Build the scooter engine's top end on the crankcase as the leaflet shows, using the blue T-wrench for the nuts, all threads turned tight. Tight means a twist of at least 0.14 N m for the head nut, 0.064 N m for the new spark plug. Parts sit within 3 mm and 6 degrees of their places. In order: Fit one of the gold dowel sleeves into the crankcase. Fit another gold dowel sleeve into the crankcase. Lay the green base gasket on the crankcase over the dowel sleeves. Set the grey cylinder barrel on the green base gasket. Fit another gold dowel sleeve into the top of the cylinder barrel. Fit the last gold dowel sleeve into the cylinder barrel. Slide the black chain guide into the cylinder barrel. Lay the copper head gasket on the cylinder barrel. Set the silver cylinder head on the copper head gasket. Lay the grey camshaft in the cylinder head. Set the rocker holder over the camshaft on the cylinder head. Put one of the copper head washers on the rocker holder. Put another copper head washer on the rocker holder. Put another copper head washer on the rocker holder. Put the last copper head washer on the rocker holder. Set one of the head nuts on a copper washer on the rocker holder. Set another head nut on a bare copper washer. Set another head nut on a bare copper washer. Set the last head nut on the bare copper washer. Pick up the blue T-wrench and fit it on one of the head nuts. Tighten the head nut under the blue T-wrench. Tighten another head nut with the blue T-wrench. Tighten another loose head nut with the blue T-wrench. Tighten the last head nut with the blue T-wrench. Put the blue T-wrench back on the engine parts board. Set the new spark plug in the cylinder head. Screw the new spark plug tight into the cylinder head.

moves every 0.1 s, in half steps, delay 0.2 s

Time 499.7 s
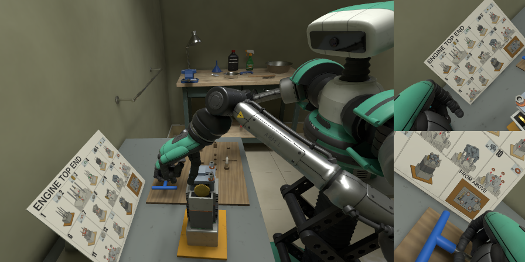C526 R464650439500600501400500506000t518537605i519554608m507545562r490543556l478542551e549586497 L488581359500600500597500478013t515473625i515434626m506457574r490460566l478461559e570561296

R516454487477496496500 L508472533503522506500t500496499i500506499
R519438480469494496500 L510464541503528507500t501493499i501508498m500500498r500500497l501500498
R523432479464492495500 L511458547505532507500t500496500i500503500m500500501r501500500l501500500
R522430477462492493500e517488535 L512456551505534507500t500498499i500503499m500499500r501500500
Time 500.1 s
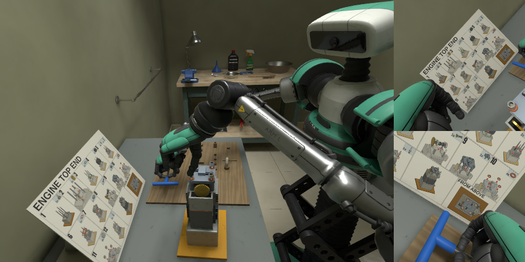C526 R467641436503599485400504503000t518537605i519554608m507545562r490543556l478542551e551585502 L490575365496600502593504463005t515468624i516440625m506457573r490460565l478461559e568560297

R522432477462494493500e516488530 L512456551506534509500t500501501i500500501m500500501r500500502
R522432475462494493500e517494525 L509458549506534509500t500497500i501504500m500500501l500500501
R524432475462492493500e517498523 L509458547506532509500
R524434477462492493500e514502522 L511462545505530507500t499495500i500505500
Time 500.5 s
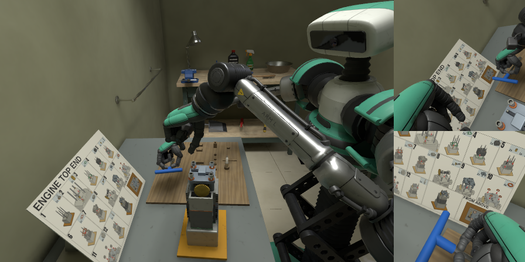C526 R472626429509591459400508496000t518537605i519554608m507545562r490543556l478542551e555583509 L492566376491599508580512441002t515466624i516442626m506457574r490460566l479461559e564559300

R522432477462492493500e514504518 L509470537505524505500i500504500
R522432475462492493500e512506512 L507478525503518504500t500496500i500505500
R522432475462492495500e512506510 L502488512t500496500
R524434475462492495500 Lt500496500
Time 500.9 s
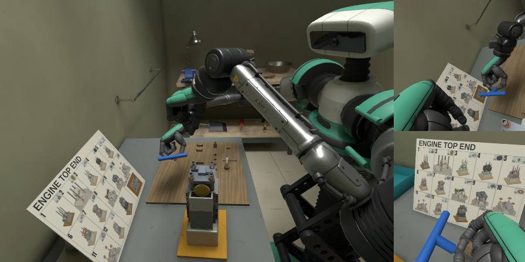C526 R477611423516575436401511488000t518537605i519554608m507545562r490543556l478542551e558583513 L493559384489599512567516428000t515461624i516447626m506457574r490460566l479461560e560558303

R524434475462492493500 L502500500t501496499i501505499m500500499r500500499l500500499
R522436475462494493500 Lt501495498i501506498m500500497r500500497l500500498
R521436474462494493500 Li501506498l500500497
R521436474462492493500 Lt500495499i500502499m500500497r500500497
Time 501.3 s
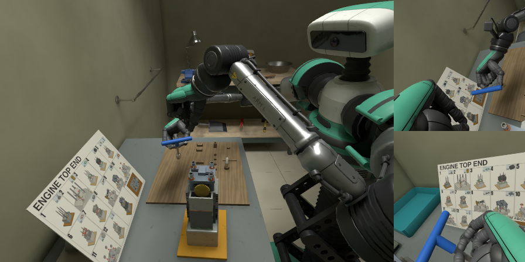C526 R482596417523554419403511480000t518537605i519554608m507545562r490543556l478542551e560586514 L493559385489599512567517427000t515461625i517450625m506457573r490460565l479461559e560558303

R523436473462492495500 Lt500495499m500500499r500499499l500500499
R523436473462492495500 Li500501500m500500501r500500501l500500501
R523438473462492493500 Lt500496499i500498500m500500502r500500502
R523438471462494493500e501522484 Lm500500502r500500502l501500502
